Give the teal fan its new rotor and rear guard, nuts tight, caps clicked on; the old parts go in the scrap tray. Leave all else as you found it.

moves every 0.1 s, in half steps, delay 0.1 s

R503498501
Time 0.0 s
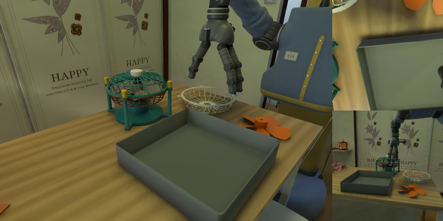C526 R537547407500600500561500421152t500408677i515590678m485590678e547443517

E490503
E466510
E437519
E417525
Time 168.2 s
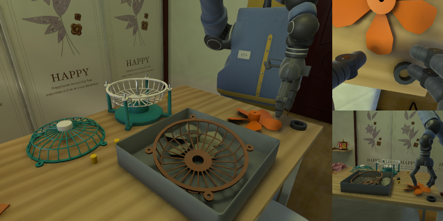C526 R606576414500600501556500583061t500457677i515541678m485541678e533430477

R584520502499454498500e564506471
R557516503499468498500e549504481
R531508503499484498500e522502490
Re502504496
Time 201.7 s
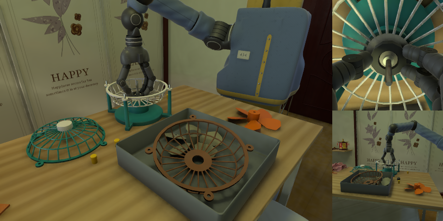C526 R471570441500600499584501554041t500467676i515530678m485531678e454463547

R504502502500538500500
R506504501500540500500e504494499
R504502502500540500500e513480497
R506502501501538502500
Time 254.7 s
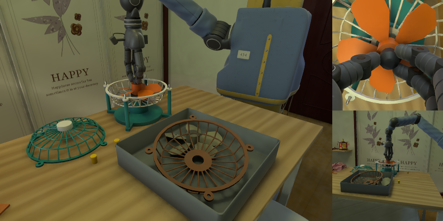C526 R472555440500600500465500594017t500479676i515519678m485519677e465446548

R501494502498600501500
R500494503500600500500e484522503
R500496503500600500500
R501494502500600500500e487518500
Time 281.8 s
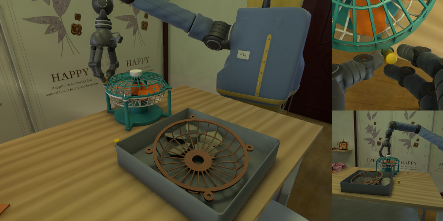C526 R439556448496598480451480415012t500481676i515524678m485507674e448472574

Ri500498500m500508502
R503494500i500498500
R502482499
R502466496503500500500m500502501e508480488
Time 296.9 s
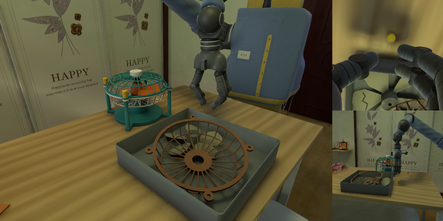C526 R540571415507600499579494439025t500475677i515523678m485522678e476452505

R511544501
R503520500
hold
hold
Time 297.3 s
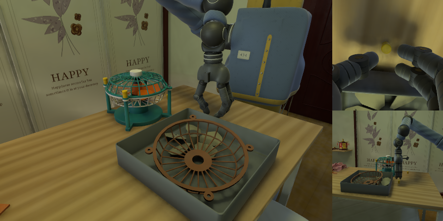C526 R542579415508600499579493439025t500475677i515523678m485522678e475458501

R503498500
R501508502
R500522503
R500530503500500503500
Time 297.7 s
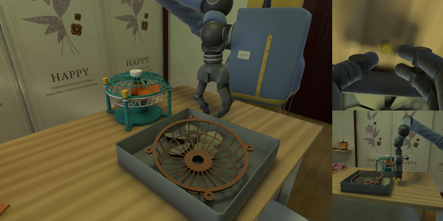C526 R542580416508600499579493439025t500475677i515523678m485522678e474458501

R501528502
R503524500
R501522502
R503516503
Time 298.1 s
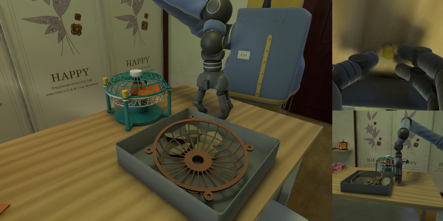C526 R542587416507600499579494439025t500475677i515523678m485522678e474461498

R501508502
R503500500e500500500
Re500498500
Rt500505500i500495500m500496500
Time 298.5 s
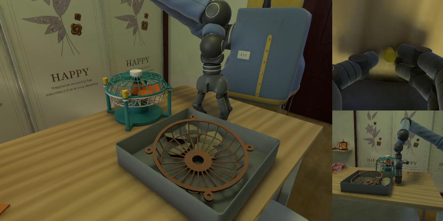C526 R542588416507600499579494439025t500475677i515523678m485522678e473463498

hold
Rt500505500i500495500m500495500
Rt500505500i500495500m500495500
Rt500505500i500495500m500495500
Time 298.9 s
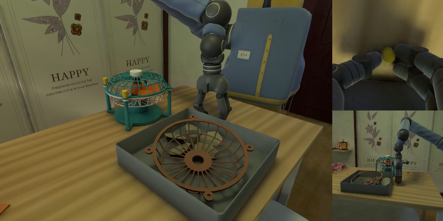C526 R542588416507600499579493439015t500481677i515518678m485518678e473462498

Rt500505500i500495500m500495500
Rt500500499i500500499m500495500
Rt500499499i500500499m500495500
Rm500495500
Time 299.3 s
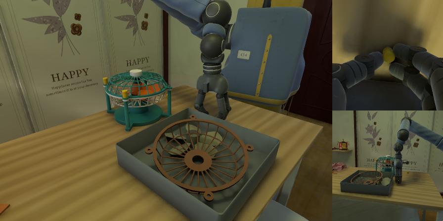C526 R542588416507600499579493439010t500483677i515517678m485512678e473462498

Rm500495500
Rt500504499i500497499m500498499
Rt500512496i500491497m500494497
Rt500517493i500487495m500491495
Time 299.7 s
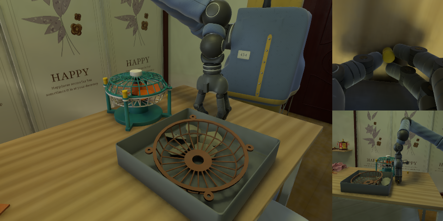C526 R542588416507600499579493439007t500483676i515517678m485508678e473462498

Rt500512495i500489496m500494497
Ri500486495m500496498
Rt500510496m500498499
Ri500485495
Rm500498499
Rt500511495i500484494m500497499
R503484500t500512495
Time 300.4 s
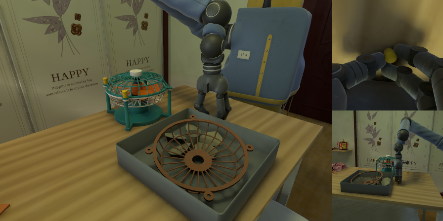C526 R542588416507600499579493439000t500487675i515517678m485501674e473462498

R503460500i500483494m500497499
R498436501500496500500m500497499
R491422505500488500500t500513494i500482493e508458535
R478416510502470499500m500496498e508452545
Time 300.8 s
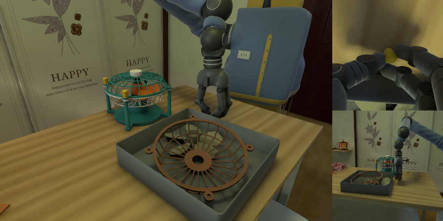C526 R542582416507600499580493440000t500487675i515517678m485500674e474459500

R461416519502446499500t500514494e507450553
R448424524503430497500t500515493i500481492m500495497e507452553
R442436526503422497500m500496498e510454548
R440446525503420497500t500515494i500480492e515456542
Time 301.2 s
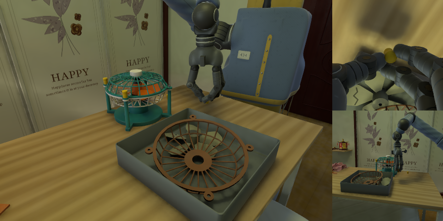C526 R534565420509600502595492470000t500487675i515517678m485500674e475448511

R440450525503420497500e520456535
R442450526503418497500e526454533
R442450526503418497500e532452531
R441452529503418500500e537450527
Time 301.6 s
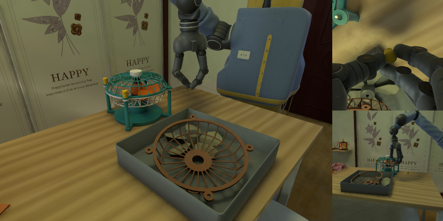C526 R521554425508599508596490527000t500487676i515517678m485500674e479439520

R443460528503422500500e538454521
R448476524503426500500e534462514
R458500518503440500500e514486502
R472518513501458502500e487516493
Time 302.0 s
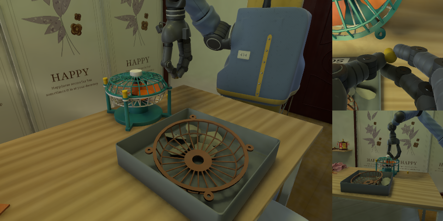C526 R509547431504599513567488573000t500487676i515517678m485500674e486429526

R485522507501476502500e477526490
Re485518491
hold
hold
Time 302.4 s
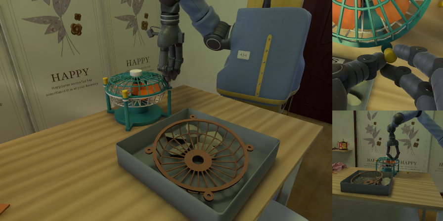C526 R504550433501599514550487586000t500487676i515517678m485500674e484432526

R504496502
hold
hold
R503498503
hold
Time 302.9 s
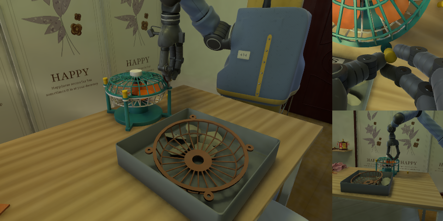C526 R504550433500599514550488585000t500487676i515517678m485500674e484432526

hold
R503498500i500479491m500495498
R502504499500500503500
R502512499
R503516500
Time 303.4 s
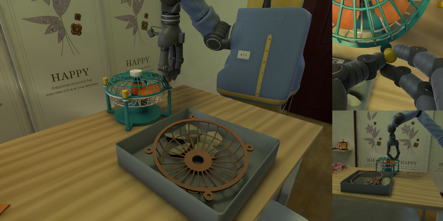C526 R504551433500599514550488585000t500487676i515517678m485499674e484432526

R503516500
R503514500
R503514500
hold
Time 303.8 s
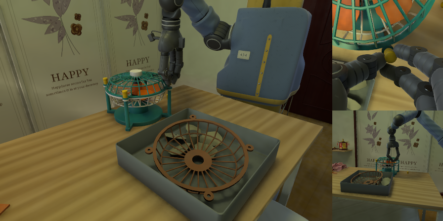C526 R504554433499599514551488585000t500487676i515517678m485499674e482434524

hold
hold
hold
R503498500
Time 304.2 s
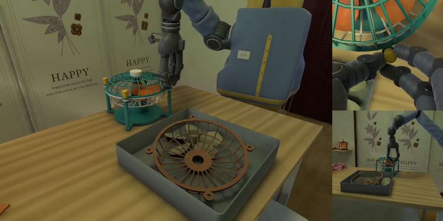C526 R504556433499599514551488585000t500487676i515517678m485499674e482434524

Rt500507497i500489496m500498499
Rt500499500i500499500m500499500
Rt500499500i500501500m500502500
Rt500498500i500503500m500503500
Rt500497500i500504500m500505500
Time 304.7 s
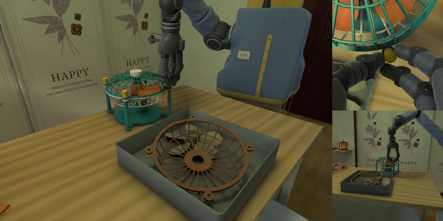C526 R504556433499599514551488585002t500485676i515519679m485499674e482434524

Rt500492500i500507500m500514502
Rt500491500i500506499m500518503
Rt500494500i500502499m500516503
Ri500499499m500511502
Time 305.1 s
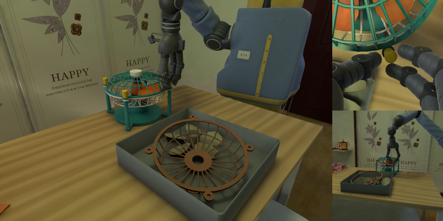C526 R504556433499599514551488585017t500478676i515525679m485511676e482434524

Ri500498500
R504488502
R504474502
R505462509497500500500
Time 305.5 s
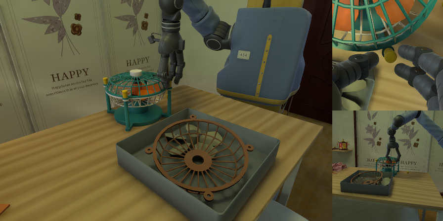C526 R504555433499599514551488585024t500476676i515524678m485522678e482434524

R509462521495500497500
R511470532492500493500
R510484538491500492500e469508566
R509496531492500493500
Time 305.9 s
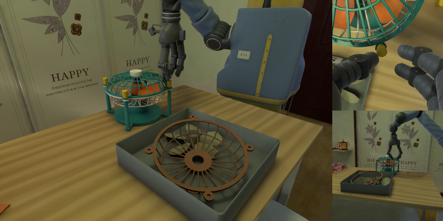C526 R505548437501599511550490586024t500476676i515523678m485522678e480433532

R507504515
R506514501
R503522495
R503524497
